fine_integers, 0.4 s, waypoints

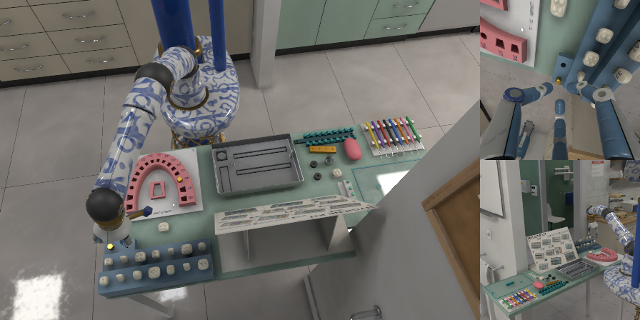R 602 -265 135, -6 -22 -97, 96 -28 0, 26, tips 0 -22 146, 18 10 146, -18 10 146. Base. Camera 934 15 1030, -48 11 -87, 21 98 0
60190,-26474,13508,23954,17956,-2753,2644,0,-2154,14614,1843,1047,14633,-1817,1038,14643,0,0,0

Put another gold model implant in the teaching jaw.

59584,-31384,7573,22844,21578,-57,2600,0,-2134,14623,1820,970,14677,-1797,1092,14663,-3,5,1
